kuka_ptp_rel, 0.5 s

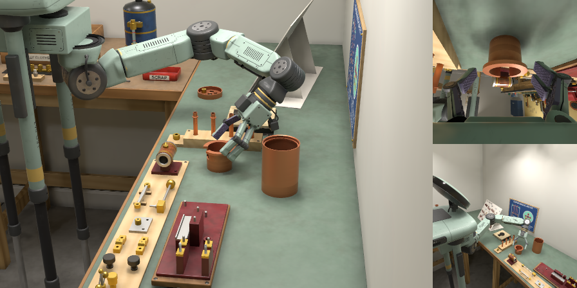R joints -31 102 93 82 35 100 -77, 641 -177 63, -65 -27 -71, 38 -92 1, 104. Torso joints 611. Camera 852 -1664 783, -13 89 -43, 99 14 -1

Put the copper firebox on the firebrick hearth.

PTP_REL {A1 -0.58, A2 -0.35, A3 0.25, A4 1.88, A5 0.25, A6 -1.50, A7 -0.63}
